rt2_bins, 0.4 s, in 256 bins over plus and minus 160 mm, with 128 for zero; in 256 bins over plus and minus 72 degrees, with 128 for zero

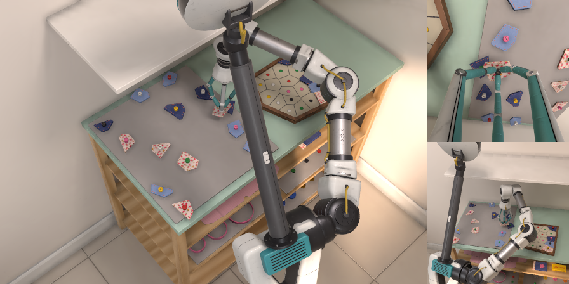R 726 -117 62, -1 7 -100, 1 100 7, 10, tips 0 -11 199, 10 6 199, -11 6 199. Base. Camera -278 423 1445, 52 -26 -81, -45 -89 0

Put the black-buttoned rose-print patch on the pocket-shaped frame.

0 103 39 127 128 128 159 255 128 128 128 128 128 128 128 128 128 128 128 128
